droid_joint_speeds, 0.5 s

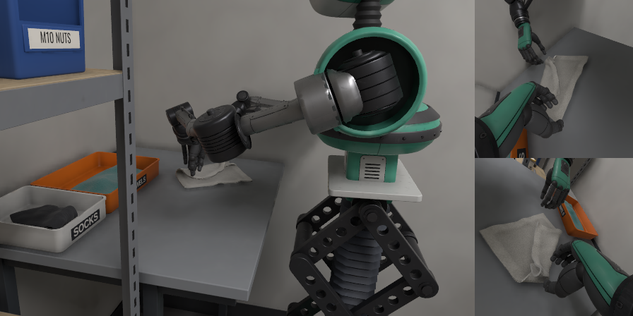R joints 10 57 0 82 93 -74 -66, 453 -425 63, 3 4 -100, 57 82 5, 42, tips 15 18 124, 21 75 125, 4 75 125, -12 76 121, -27 78 109. L joints 68 2 -77 64 83 -58 -37, 472 -167 71, 0 1 -100, -1 100 1, 33, tips 15 -23 124, 21 -71 126, 4 -71 126, -13 -71 121, -28 -74 109. Torso joints 307. Base. Camera 106 942 470, 20 -94 -29, -97 -22 5

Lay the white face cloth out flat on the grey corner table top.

[-0.65, -0.06, 0.39, 0.72, 0.13, 0.05, 0.04, 0.56, 0.000, 0.000, 0.000, 0.000, 0.000, 0.000, 0.000, 0.000, 0.000, 0.000, 0.000, 0.000, 0.000, 0.000, 0.000, 0.00, 0.00, 0.00, -0.01, 0.00, 0.00, 0.00, 0.65, 0.000, 0.000, 0.000, 0.000, 0.000, 0.000, 0.000, 0.000, 0.000, 0.000, 0.000, 0.000, 0.000, 0.000, 0.000, 0.000, 0.000, 0.000, 0.000]
